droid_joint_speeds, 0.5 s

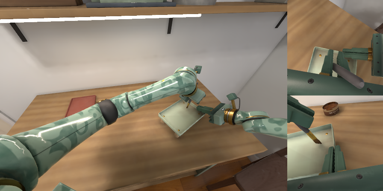R joints 103 43 -127 91 44 12 -142, 619 -132 64, 50 73 -47, 82 -57 -1, 2. L joints 70 3 -57 86 60 -92 -125, 615 -79 132, 55 -37 -75, -57 -82 -2, 10. Torso joints 257. Base. Head 19 43. Camera 178 27 497, 69 24 -68, 32 -95 0

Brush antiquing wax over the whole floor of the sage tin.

[0.00, -0.01, 0.00, 0.00, 0.00, 0.00, 0.00, 1.00, 0.02, -0.09, -0.06, -0.04, -0.04, -0.01, 0.09, 1.00, 0.000, 0.000, 0.000, 0.000, 0.00, 0.00]
